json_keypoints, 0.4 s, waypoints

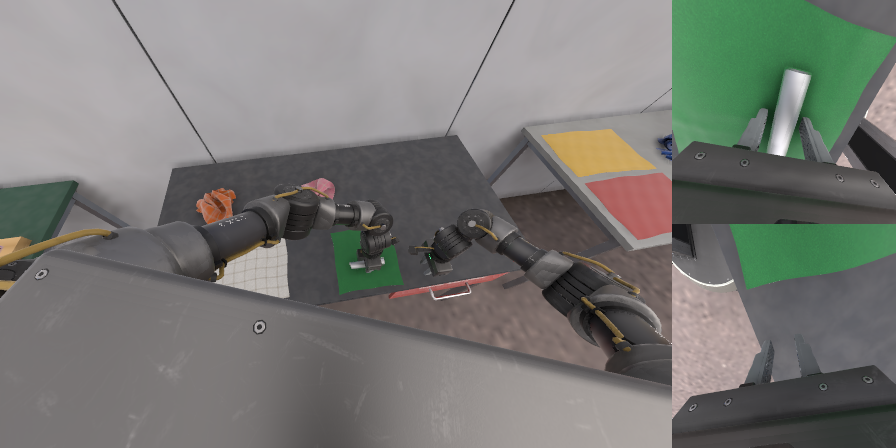R 441 -243 857, 0 0 -100, 94 35 0, 30. L 426 -39 820, 0 0 -100, -93 -36 0, 45. Base. Head 12 60. Camera 115 14 1623, 49 10 -87, 21 -98 0
{"right": {"points": [440.9, -243.2, 977.4, 417.3, -251.4, 857.4, 464.3, -234.1, 857.4]}, "left": {"points": [425.8, -39.4, 939.8, 395.4, -50.9, 819.8, 456.5, -27.6, 819.9]}, "base": [0.0, 0.0, 0.000], "head": [0.210, 1.048]}

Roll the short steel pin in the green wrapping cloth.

{"right": {"points": [440.0, -242.6, 976.8, 416.4, -250.9, 856.8, 463.3, -233.6, 856.8]}, "left": {"points": [425.8, -40.8, 946.7, 395.0, -51.4, 826.6, 456.4, -28.1, 826.7]}}
